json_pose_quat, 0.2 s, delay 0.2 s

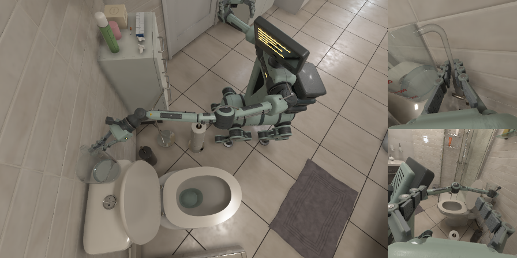R 320 -82 1039, 8 99 -7, 100 -8 -4, 116. L 944 425 817, 82 52 -25, 54 -84 1, 9. Camera 575 661 1518, -6 -41 -91, -100 7 3
{"right": {"position": [0.320, -0.082, 1.039], "rotation": [0.472, -0.547, -0.485, -0.492], "gripper": 0.116}, "left": {"position": [0.944, 0.425, 0.817], "rotation": [0.169, -0.756, -0.227, -0.591], "gripper": 0.009}}

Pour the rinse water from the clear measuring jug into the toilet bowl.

{"right": {"position": [0.319, -0.083, 1.039]}, "left": {"position": [0.913, 0.355, 0.846], "rotation": [0.174, -0.755, -0.223, -0.591], "gripper": 0.000}}
